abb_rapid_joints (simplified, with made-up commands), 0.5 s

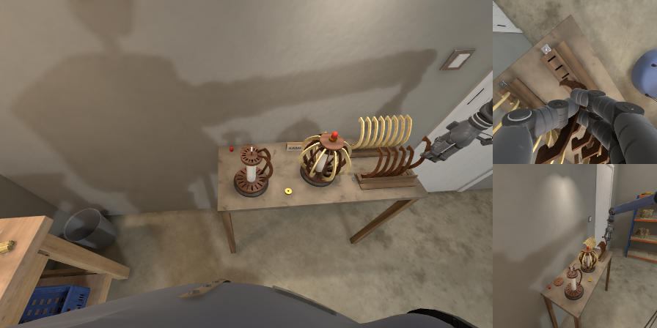R joints 103 65 -121 79 -66 18 -47, 762 -660 219, 4 19 -98, -89 46 5, 0, tips 0 -6 174, 15 3 175, -15 7 177. Torso joints 862. Base. Head 8 53. Camera 130 0 869, 60 9 -80, 14 -99 -1
MoveAbsJ [102.6,65.5,-121.1,79.4,-66.4,18.1,-47.4], v10, fine, tool0;
g_MoveTo 0.0;
Set_thumb [0.0,-5.6,173.6];
Set_index [15.2,2.8,174.6];
Set_middle [-15.2,7.2,177.1];
Set_torso [861.7];
Set_base [0.0,0.0,0.0];
Set_head [7.8,52.8];

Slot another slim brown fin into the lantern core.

MoveAbsJ [103.8,68.7,-121.5,83.0,-68.0,17.1,-52.1], v80, fine, tool0;
g_MoveTo 0.3;
Set_thumb [0.0,16.7,160.6];
Set_index [15.2,-12.8,166.3];
Set_middle [-15.2,-15.6,165.2];
